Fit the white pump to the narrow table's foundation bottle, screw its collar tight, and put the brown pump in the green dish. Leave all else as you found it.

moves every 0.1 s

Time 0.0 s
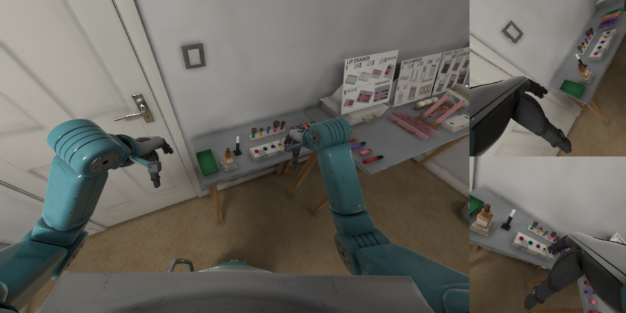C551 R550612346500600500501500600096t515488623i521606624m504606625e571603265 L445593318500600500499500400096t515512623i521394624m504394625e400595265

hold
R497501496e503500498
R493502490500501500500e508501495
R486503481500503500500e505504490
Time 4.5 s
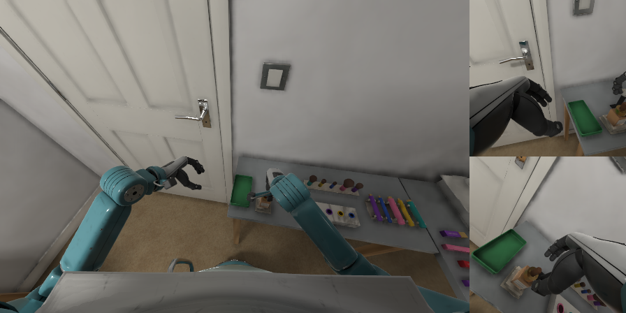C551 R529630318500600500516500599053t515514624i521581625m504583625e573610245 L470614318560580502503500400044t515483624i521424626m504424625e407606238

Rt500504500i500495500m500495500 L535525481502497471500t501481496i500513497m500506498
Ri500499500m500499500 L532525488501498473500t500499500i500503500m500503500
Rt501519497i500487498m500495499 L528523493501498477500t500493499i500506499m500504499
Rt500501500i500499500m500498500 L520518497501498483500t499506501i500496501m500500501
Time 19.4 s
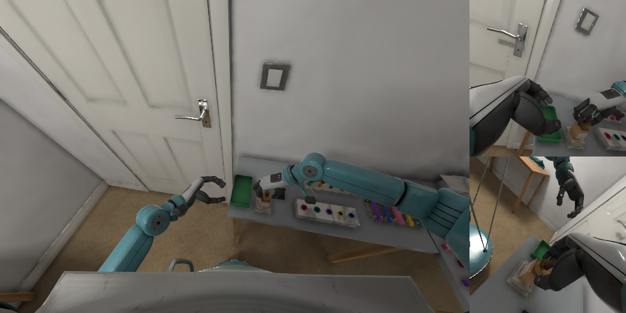C551 R529642318501600499403501525037t515521625i522573626m504573625e607575274 L486625313588547507508500400038t515479624i521427625m504426625e415608220

R499499499501551501500e499541452
R501500500501553500500i499499499
R501501500501555499500
R499500501502555499500
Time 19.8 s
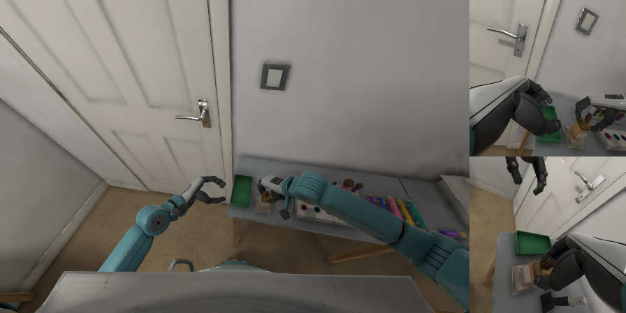C551 R529642318500600498448501586036t515521625i521572625m504573625e604591258 L486625313588547507508500400038t515479624i521427625m504426625e415608220

R499499501502554499500
R500499500501549499500
R500499500501540499500
R500500500501527499500
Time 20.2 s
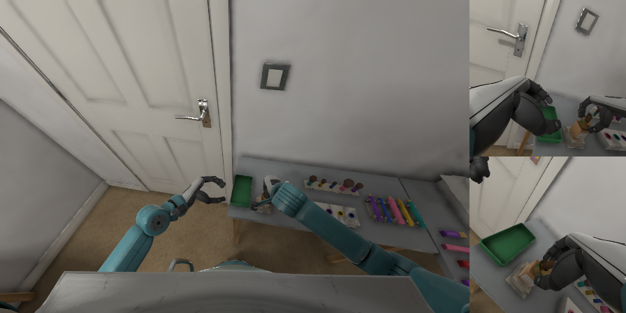C551 R529642318499600500510500599036t515521625i521572625m504573625e587604250 L486625313588547507508500400038t515479624i521427625m504426625e415608220

hold
R500500499500503499500
hold
hold
Rt500506499i500496500m500495500
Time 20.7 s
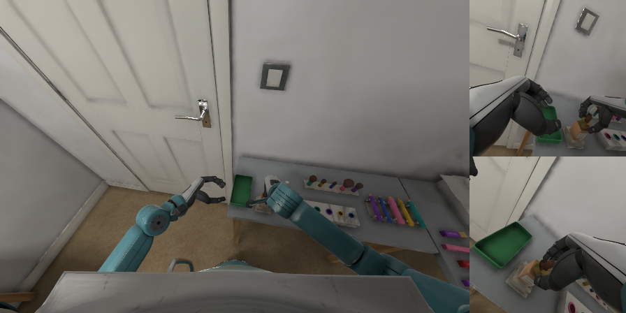C551 R529642318500600500516500599036t515521625i521572625m504573625e583606249 L486625313588547507508500400038t515479624i521427625m504426625e415608220

hold
Rm500495500
Rt500503500i500496500m500495500
Rt500498500i500501500m500495500
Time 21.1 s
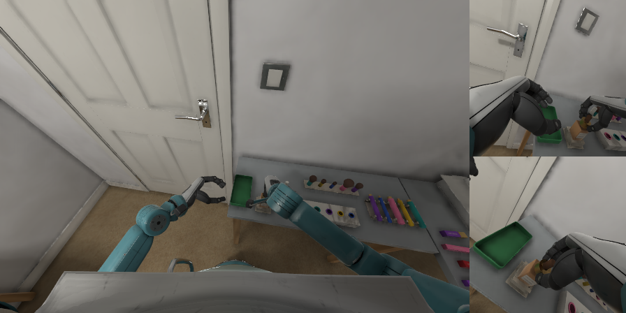C551 R529642318500600500516500599027t516526624i521568625m504567625e583606249 L486625313588547507508500400038t515479624i521427625m504426625e415608220

Rm500495500
Rt500501500i500499500m501500500
Rt500507499i500496499m500500499
Rt500508499i500495499
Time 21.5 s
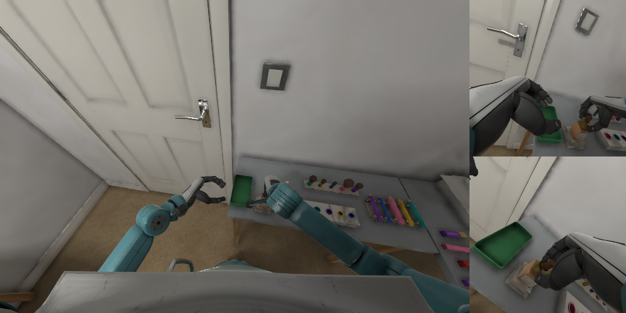C551 R529642318500600500516500599027t516525624i521568625m504565626e583606249 L486625313588547507508500400038t515479624i521427625m504426625e415608220

Rm500498499
R500500500500494500500t500507498i500496499m500497499
R500500500500482500500t501508498i500495499
R500500500500468500500
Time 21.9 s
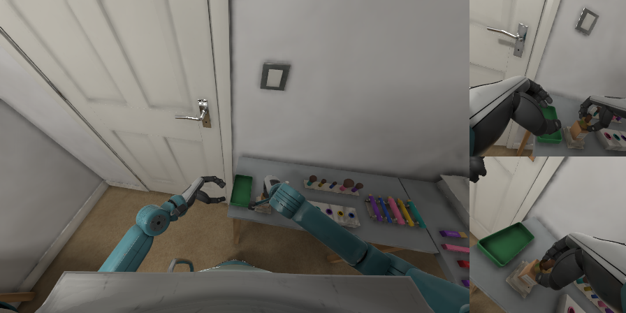C551 R529642318500600500505500600025t516526624i521567625m504565625e587604250 L486625313588547507508500400038t515479624i521427625m504426625e415608220

R500500500500455500500t500509498i500494499m501497499
R499500500499448501500t500510498i500493499
R500500500499446501500t500511498m500496499
R500500500499446501500t500512497i500492498
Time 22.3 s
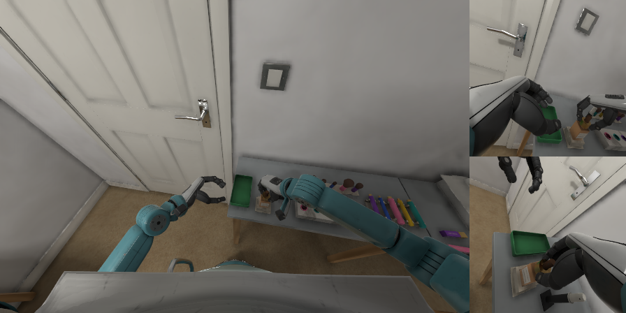C551 R529642318501600500439501579024t516527624i521567625m504565625e603592257 L486625313588547507508500400038t515479624i521427625m504426625e415608220

R500500500499447501500e517463536
R500501500499449501500e508462542
R501501500499450501500e497470540
R501500501499450500500
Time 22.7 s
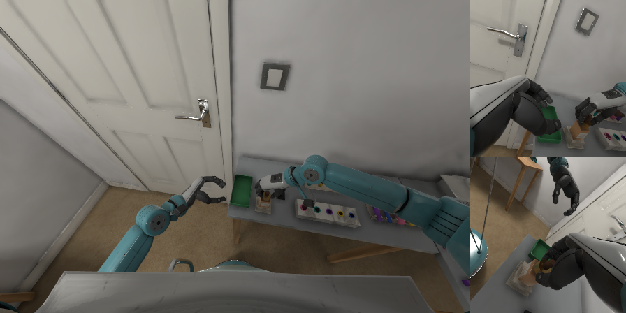C551 R529642318501600500401501516024t515527624i521567625m503564625e607577273 L486625313588547507508500400038t515479624i521427625m504426625e415608220

R500500500500448500500
R500500499500446500500
R500500499499445500500
R500500500499446500500
